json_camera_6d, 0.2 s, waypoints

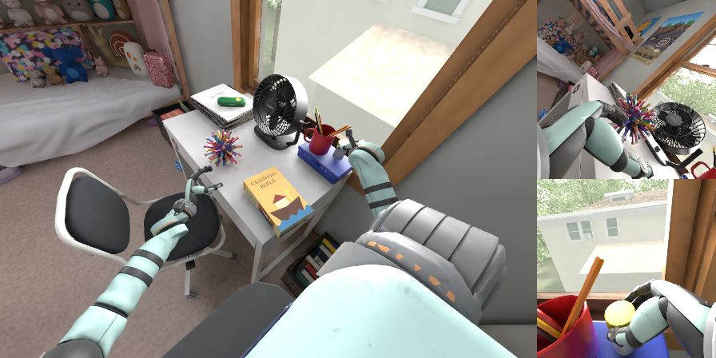R 288 -127 729, -40 -16 90, 89 -30 34, 38, tips 13 14 105, 18 66 105, 3 64 105. L -178 -7 624, 82 -43 37, 57 66 -50, 70, tips 13 2 104, 18 -81 105, 3 -81 105. Camera 1337, 10 -61 -79
{"right": {"position": [0.288, -0.127, 0.729], "rotation": [-0.211, -0.941, -0.265, 0.891, -0.297, 0.344], "gripper": 0.038, "thumb": [0.013, 0.014, 0.105], "index": [0.018, 0.066, 0.105], "middle": [0.003, 0.064, 0.105]}, "left": {"position": [-0.178, -0.007, 0.624], "rotation": [0.026, -0.615, -0.788, 0.565, 0.659, -0.496], "gripper": 0.070, "thumb": [0.013, 0.002, 0.104], "index": [0.018, -0.081, 0.105], "middle": [0.003, -0.081, 0.105]}}

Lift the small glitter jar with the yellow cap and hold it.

{"right": {"position": [0.293, -0.127, 0.718], "rotation": [-0.212, -0.941, -0.265, 0.891, -0.297, 0.343], "gripper": 0.023, "thumb": [0.015, 0.044, 0.096], "index": [0.017, 0.043, 0.099], "middle": [0.004, 0.054, 0.102]}, "left": {"position": [-0.178, -0.007, 0.624], "rotation": [0.026, -0.615, -0.788, 0.565, 0.659, -0.496], "gripper": 0.070, "thumb": [0.013, 0.002, 0.104], "index": [0.018, -0.081, 0.105], "middle": [0.003, -0.081, 0.105]}}
